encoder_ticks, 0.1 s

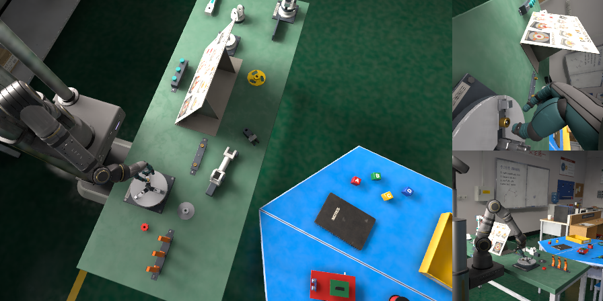R joints 25 8 -3 137 -104 -41 15, 409 -61 77, 39 -17 -91, 42 91 1, 15, tips 13 20 105, 13 58 106, 6 37 59. Torso joints 513. Base. Camera 789 -223 1212, -10 30 -95, 95 31 0
2336,2142,2012,3609,865,1582,2217,15,13,20,105,13,58,106,6,37,59,513,0,0,2048

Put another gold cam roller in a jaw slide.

2260,2137,2073,3575,919,1679,2315,16,13,19,105,13,59,106,6,37,62,513,0,0,2048
